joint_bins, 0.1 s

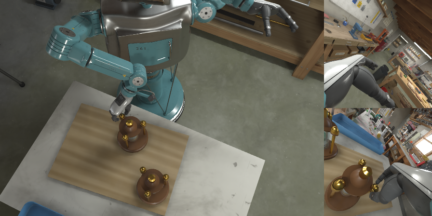R joints 144 18 -126 115 99 -88 142, 462 -165 168, 0 0 -100, 48 -88 0, 17, tips 14 25 124, 15 69 125, 7 44 68. L joints 38 132 20 134 -102 94 3, 382 423 499, 96 22 -15, 25 -94 23, 96, tips 15 12 123, 21 -106 124, 4 -106 125. Torso joints 251. Camera 1025 -99 1437, -41 7 -91, 16 99 0

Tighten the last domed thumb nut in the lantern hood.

128 128 128 128 128 128 128 44 128 128 128 128 128 128 129 128 127 128 128 128 128 128 128 128 255 128 128 128 128 128 128 128 128 128 128
